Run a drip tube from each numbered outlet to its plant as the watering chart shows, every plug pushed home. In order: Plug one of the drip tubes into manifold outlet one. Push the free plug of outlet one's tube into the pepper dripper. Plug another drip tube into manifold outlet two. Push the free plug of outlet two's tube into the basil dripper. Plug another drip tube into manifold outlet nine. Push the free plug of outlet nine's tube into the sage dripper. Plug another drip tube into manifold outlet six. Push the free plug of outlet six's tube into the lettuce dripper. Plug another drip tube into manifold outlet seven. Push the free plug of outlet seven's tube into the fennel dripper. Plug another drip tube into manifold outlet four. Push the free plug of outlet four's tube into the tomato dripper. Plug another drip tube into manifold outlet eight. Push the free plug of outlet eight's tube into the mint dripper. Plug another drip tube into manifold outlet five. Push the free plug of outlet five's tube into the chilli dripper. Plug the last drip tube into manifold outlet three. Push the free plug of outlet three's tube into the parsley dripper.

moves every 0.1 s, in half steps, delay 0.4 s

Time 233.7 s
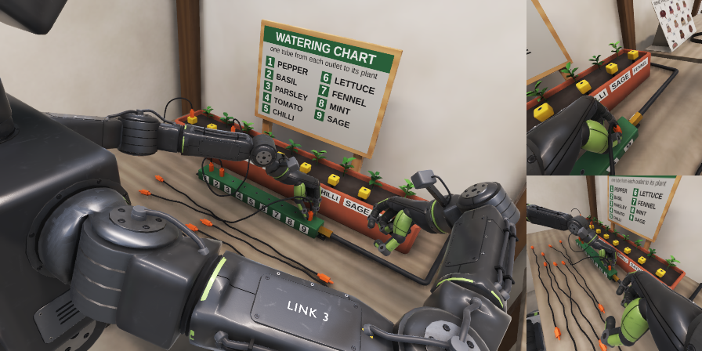C534 R564620377447585496504507600027t517518606i516576607m507544574r490540566l478539560e547583294 L544652435522592468414503449000t514462624i516440625m507455562r490457556l478458551e437598428

Lt501517501i499487501m499501509r500502507l501502507
L495496498t500514501
Lt500506500m500500504r500500504
Lt500501500i500499500r500500502l500500501
Lm500500501
Li500501500
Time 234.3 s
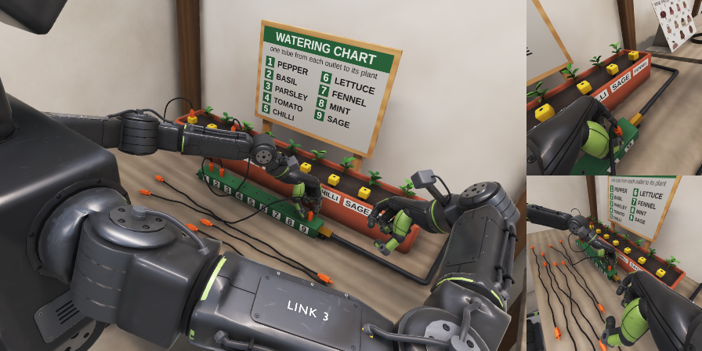C534 R564620377447585496504507600027t517518606i516576607m507544574r490540566l478539560e547583294 L544652435522592468414503449018t515477624i515429625m506457571r490460563l478461558e437598429

hold
L496494500
L494488502
L490474508
L488458513e495472519
L487438516e490456525
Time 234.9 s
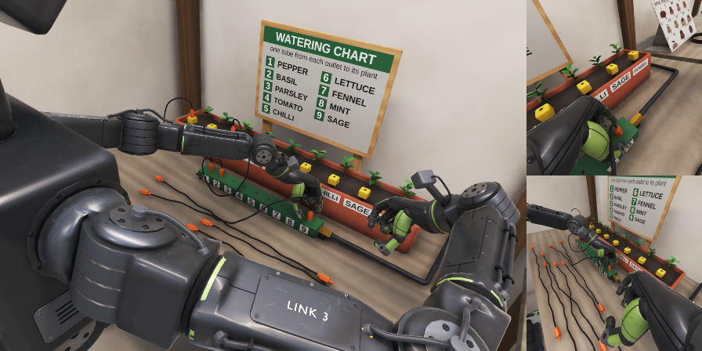C534 R564620377447585496504507600027t517518606i516576607m507544574r490540566l478539560e547583294 L544652435522592468414503449022t515479624i515427626m506457574r490460566l479461559e437598429

L484420515503500501500e489450526
L478408515506500504500e486452525
L471402518511500506500
L463404521517500511500
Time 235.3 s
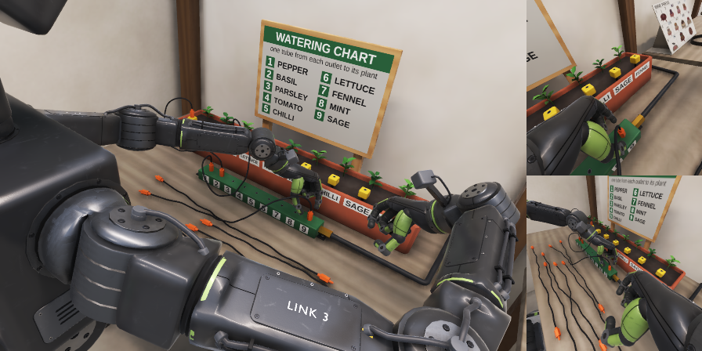C534 R564620377447585496504507600027t517518606i516576607m507544574r490540566l478539560e547583294 L543645438522592468414503449022t515479624i515427626m506457574r490460566l479461559e434592433

L461414522520500512500
L468438517517500511500
L478462511511502506500
L489482504
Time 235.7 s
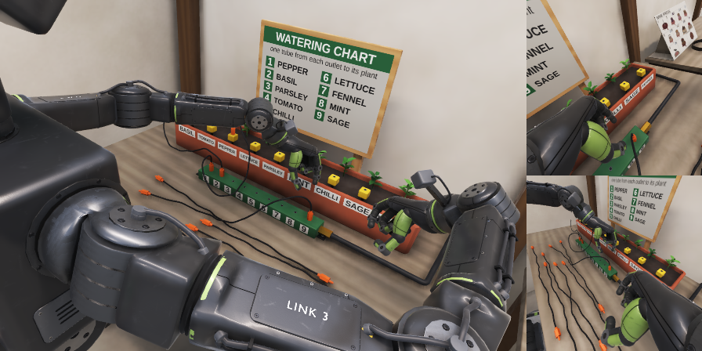C534 R564620377447585496504507600027t517518606i516576607m507544574r490540566l478539560e547583294 L538626442519595475414504449022t515479624i515427626m506457574r490460566l479461559e430581440

L496494500501500502500
hold
hold
L496496500
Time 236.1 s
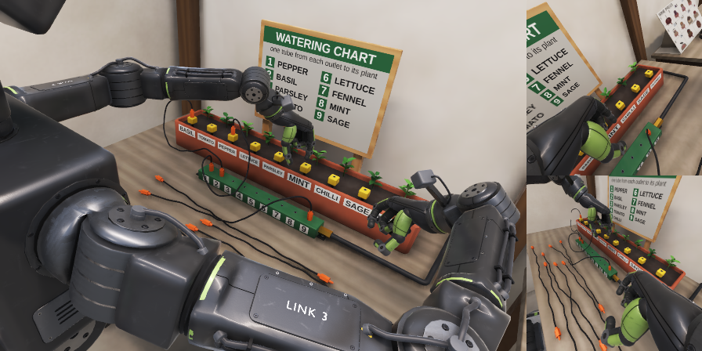C534 R564620377447585496504507600027t517518606i516576607m507544574r490540566l478539560e547583294 L532614445513598485414504450022t515479624i515427626m506457574r490460566l479461559e428574442

hold
Lt499503501i499495501
Lt500513501i499485501
Lt500524501i500475500
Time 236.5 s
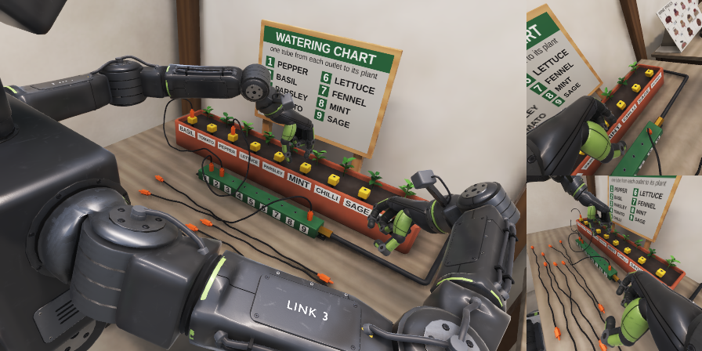C534 R564620377447585496504507600027t517518606i516576607m507544574r490540566l478539560e547583294 L532614445513598485414503449022t515479624i515427626m506457574r490460566l479461559e428574441

Lt500528498i500474497
Lt500521497i501482497
hold
hold
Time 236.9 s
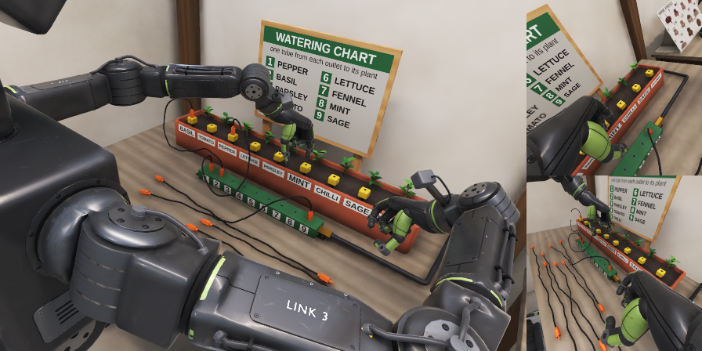C534 R564620377447585496504507600027t517518606i516576607m507544574r490540566l478539560e547583294 L532614445513598485414503449041t515491626i514413627m506457574r490460566l479461559e428574442

Li500497499
hold
hold
hold
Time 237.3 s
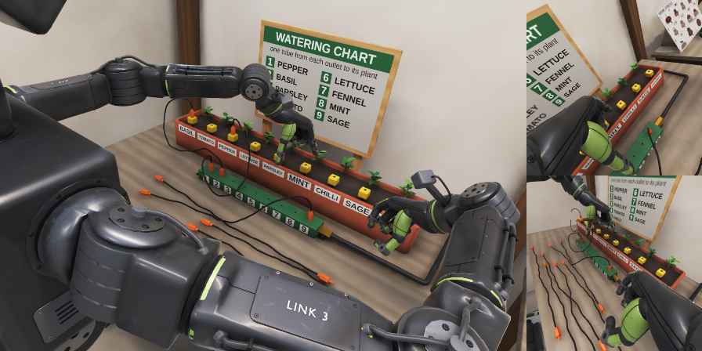C534 R564620377447585496504507600027t517518606i516576607m507544574r490540566l478539560e547583294 L532614445513598485414503449070t515512623i515396624m506457574r490460566l479461559e428574442

hold
Rt500499504i499503506
Rt502491512i498512514
Rt501481517i498523516
Rt498474513i500525510
Rt499479505
Rt498488499i501507499
Rt499495499
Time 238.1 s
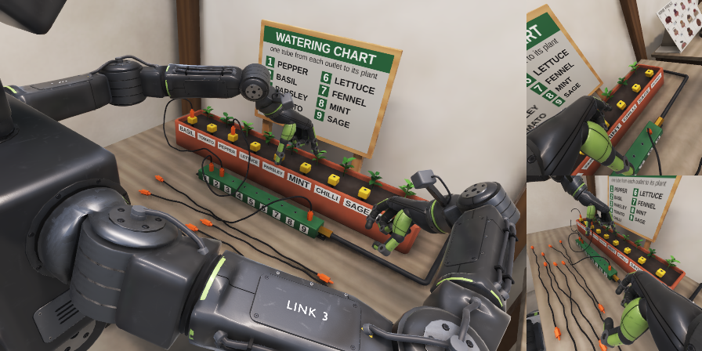C534 R564620377447585496504507600042t518510618i514589621m507544574r490540566l478539560e547583294 L532614445513598485414503449071t515512623i515395624m506457574r490460566l479461559e428574442

hold
hold
hold
hold
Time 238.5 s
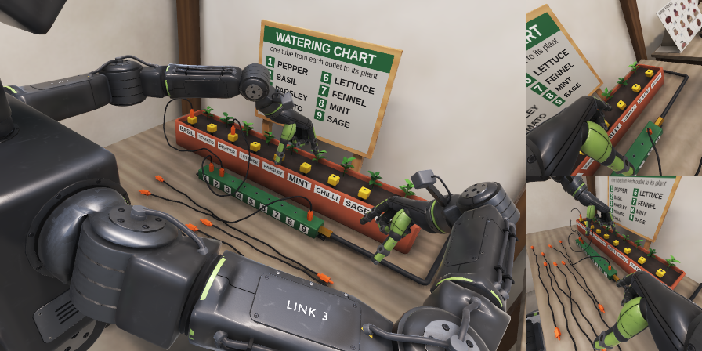C534 R564620377447585496504507600071t516489623i515605624m507544574r490540566l478539560e547583294 L532614445513598485414503449071t515512623i515395624m506457574r490460566l479461559e428574442

hold
R481492512510498498500t500506501i500488502 L470500501500496500500t500489501i500506501
R465486525520496496500t500512501i500481502 L441502504501490502500t500484500i499511501
R449480535528496494500t500512501 L414504510501484504500t500485498i500513501e434492539
R439474543534496493500t500513500i500487500 L397504512502482506500t500489493i500513493
R436474544536494494500t500512500i500488500 L390504511502482506500t500489486i500513487
